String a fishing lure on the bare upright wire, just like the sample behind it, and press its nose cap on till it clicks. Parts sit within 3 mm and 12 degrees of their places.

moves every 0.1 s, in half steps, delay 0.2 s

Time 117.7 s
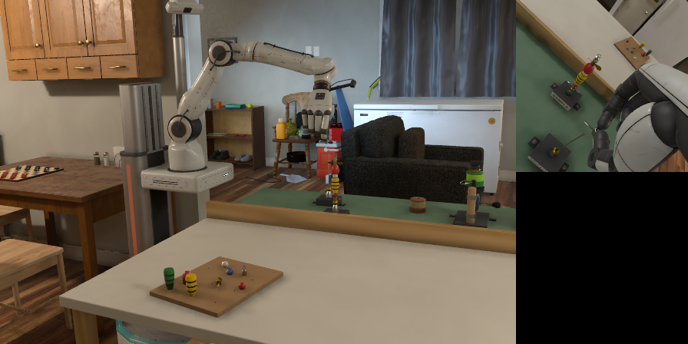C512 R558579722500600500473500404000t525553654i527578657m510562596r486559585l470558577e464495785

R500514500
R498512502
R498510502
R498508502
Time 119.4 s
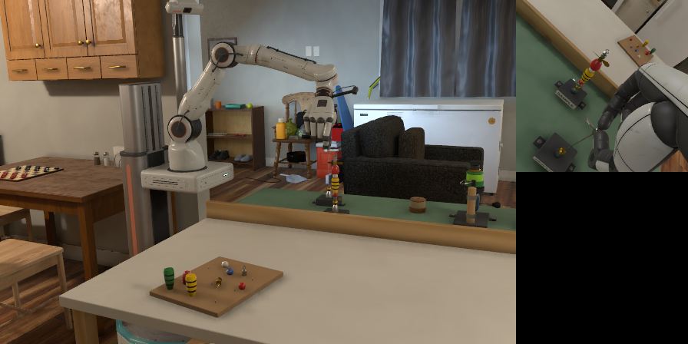C512 R560584721501600500473500404000t524553655i526578656m510563590r486560580l469559573e467497785

R500510500
R500514500l500500499
R500516500
R500518500
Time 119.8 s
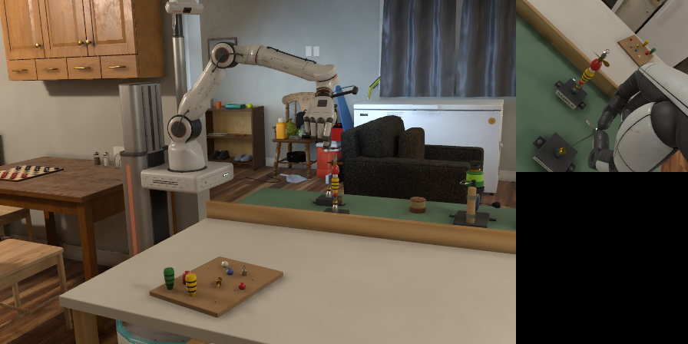C512 R560584721501600500473500404000t524553655i527578656m510564589r486561580l469559573e467497784

R498518502
hold
hold
R500518502t502511495
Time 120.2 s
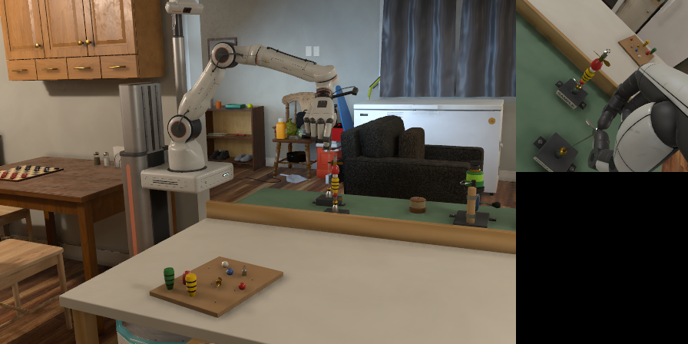C512 R560585721501600500473500404000t524553655i527578656m510564589r486561579l468559572e467497784

R500522500t503511495i501490496
R498526500
R498528502
R498530502
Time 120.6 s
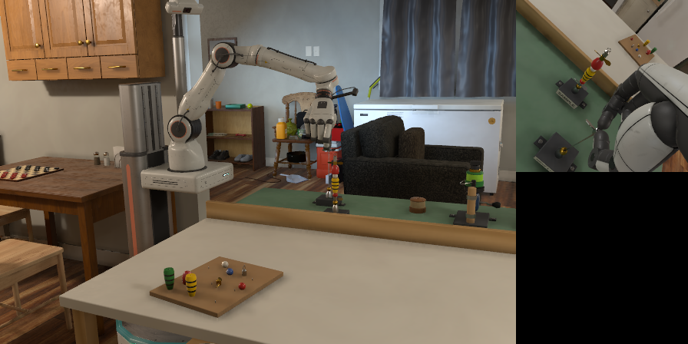C512 R560586721501600500473500404000t524553655i527578656m510564589r486561579l468559572e468498784

R498532502
R498530502
R498530502
hold
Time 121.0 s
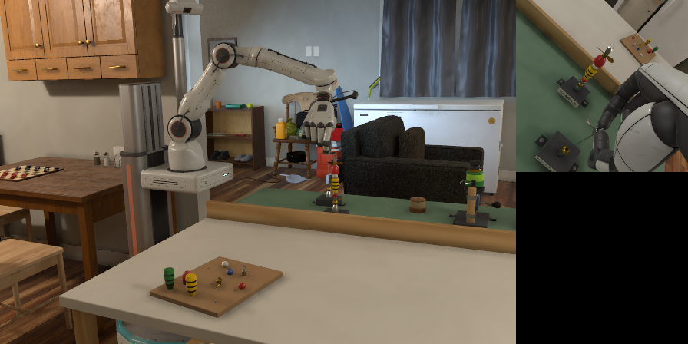C512 R560589721501600500473500404000t524553655i526578656m510564589r486561579l468559572e468498784

hold
hold
R498504500i502491496
R500494500t502508497i501493498
R500488500t502507497i501495498
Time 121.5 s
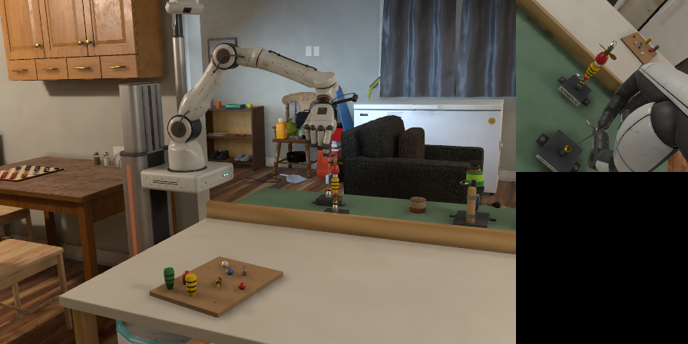C512 R560591721501600500473500404000t524553655i526578656m510564589r486561579l468559572e469498784

R500484500t502506497
R498486498t502505498i501496498
R498490500t500504498i501495497m500500501r499500501l501500501
Rt499501500i500499500m499499503r500499502l501499502
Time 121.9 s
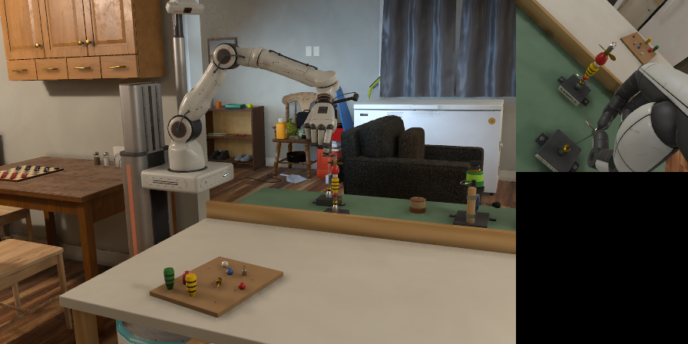C512 R560590721500600500473500404000t525554655i526578657m510564589r486561579l468559572e469499784

Rm499499505r500499504l502499504
Rm500499505r500499504
R496506498t500502499i500498499r500499503l501499503
R496514498
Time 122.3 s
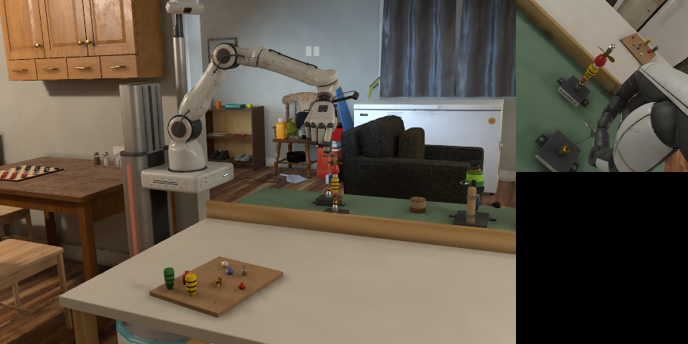C512 R560589721500600500473500404000t525555654i526576656m509563591r486560581l469558573e468498784

R496524500500498500500m500500502r500499501
R498532500l501500501
R498546500500494502500r500500501
R496558500502492502500
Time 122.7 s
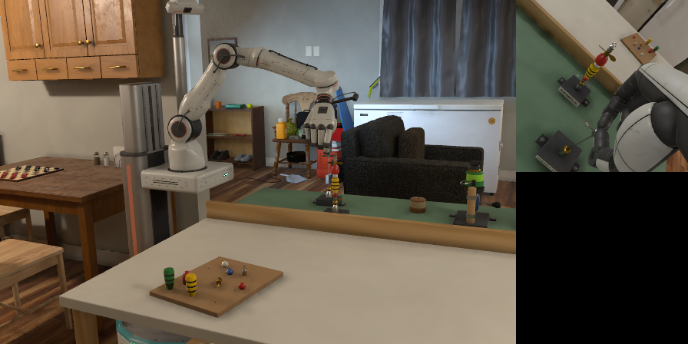C512 R560591721501600499474500403000t524555654i527575655m509563595r486559585l469557577e468498784

R494560500500494496500
R494558500498494490500
R494556500498492482500
R494556500498492476500
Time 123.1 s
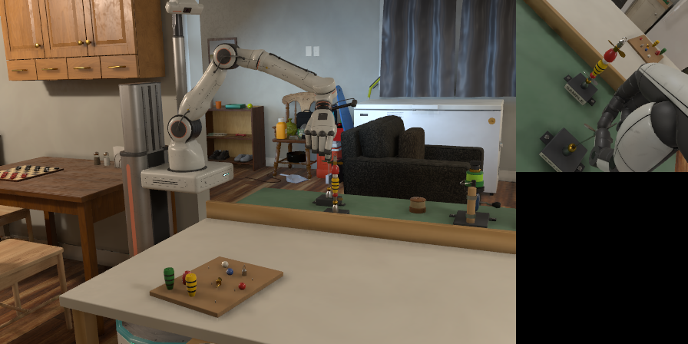C512 R561596721501600499478500403000t524556652i527575654m509563596r486559586l470557578e469499784

R494558500496494474500
R494558500496496474500
R494558500498498474500
R494556500498498474500
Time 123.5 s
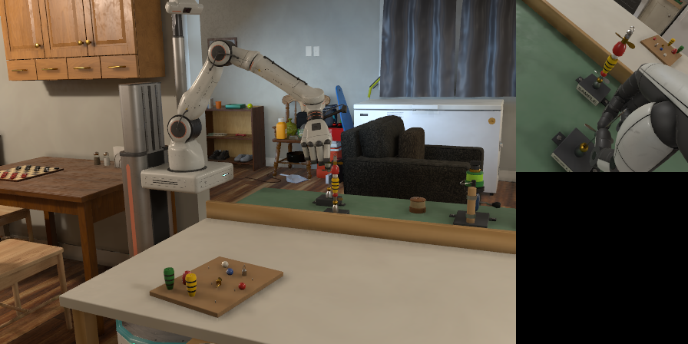C512 R561604721516599496483499401000t523556652i527575654m509563596r486559586l470557578e464495785

R496558502500500482500
R498562502500500490500
R500562500
R500558500
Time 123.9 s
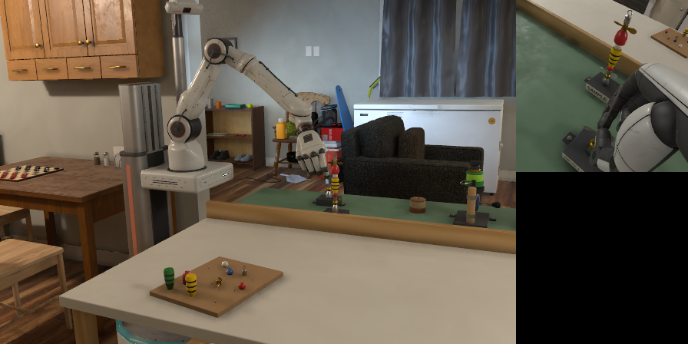C512 R561613721536593494485499401000t524556651i527574654m509563596r486559586l470557578e461493785

R500546500
R500530500
R500518500
R500508500
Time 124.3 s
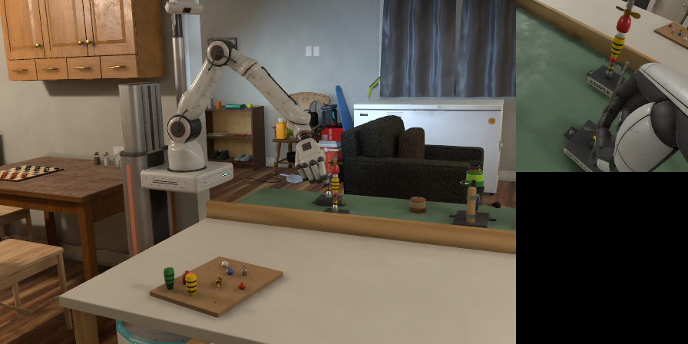C512 R561619721538592493485499401000t524556651i527574654m509563596r486559586l470557578e463495784

R502502500
R502496500
hold
Ri500498500
